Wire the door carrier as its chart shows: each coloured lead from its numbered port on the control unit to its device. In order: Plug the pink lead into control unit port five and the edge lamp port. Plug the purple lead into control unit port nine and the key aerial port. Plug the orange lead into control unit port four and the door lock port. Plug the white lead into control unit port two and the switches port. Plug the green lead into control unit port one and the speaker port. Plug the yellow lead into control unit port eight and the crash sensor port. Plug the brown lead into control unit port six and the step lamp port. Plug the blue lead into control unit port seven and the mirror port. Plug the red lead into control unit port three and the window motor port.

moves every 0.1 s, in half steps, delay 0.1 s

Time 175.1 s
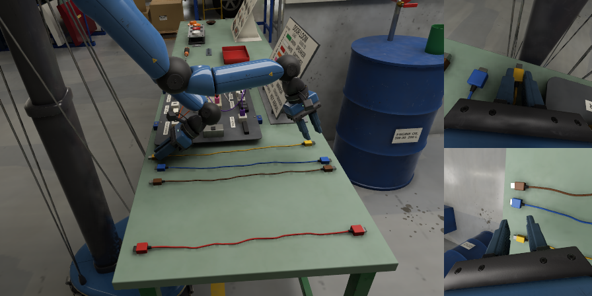C534 R569632462540591490413535466032e467574452 L440652472419557486482500598018e433575520

hold
hold
L503490498502500489500
L507478495502502479500
R498498501498498501500 L504468499499502478500
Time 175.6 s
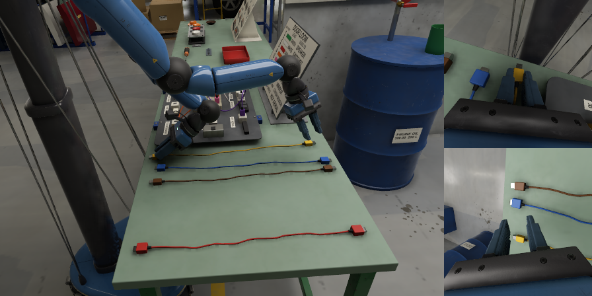C534 R569632462540591490413535466032e467574452 L440651471423562486482500598018e431577521

R500494503497496500500 L502464503495504479500
R501492504497490495500 L505464507488508476500
R502490506493484493500 L510466507481512477500
R501486509491480491500 L519466509471516476500
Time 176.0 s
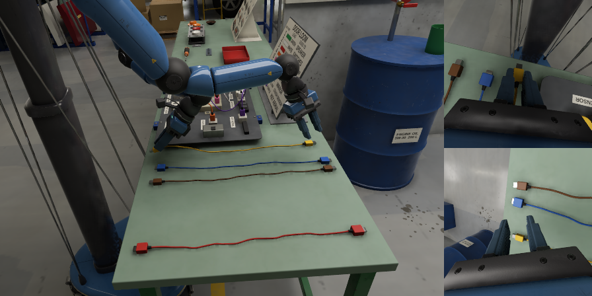C534 R569631463542590490415536461032e466574452 L442643472435574485488509599018e420583529

R501482512490478490500 L523468511467522474500
R501480512487476489500 L521468512467524474500
R500476510485474489500 L522464514469526473500
R498478511485474489500 L520462515469526470500
